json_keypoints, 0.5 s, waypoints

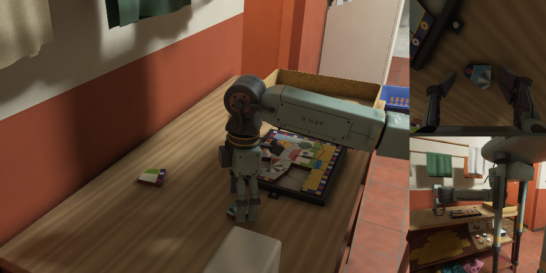R 683 306 27, 0 -1 -100, -35 94 -1, 88. Base. Camera 646 1018 560, 14 -87 -47, -99 -16 0
{"arm": {"points": [683.2, 306.7, 147.0, 701.9, 255.4, 27.3, 664.3, 356.3, 26.6]}, "base": [0.0, 0.0, 0.000]}

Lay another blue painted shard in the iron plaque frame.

{"arm": {"points": [683.6, 305.7, 145.9, 696.0, 273.4, 25.9, 671.8, 337.6, 25.8]}, "base": [0.1, 0.5, 0.000]}
